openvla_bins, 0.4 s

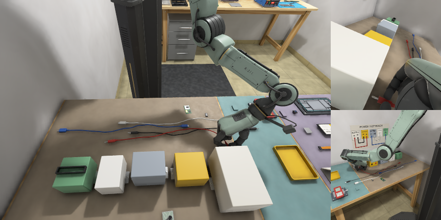R 236 146 594, -4 81 58, -100 -4 -1, 0, tips 22 41 128, 25 65 130, 8 54 76, -14 52 67. Base. Camera 564, 3 -65 -76

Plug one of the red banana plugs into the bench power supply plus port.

128 129 127 128 128 128 0 129 133 125 129 124 126 128 128 128 128 127 129 128 128 128
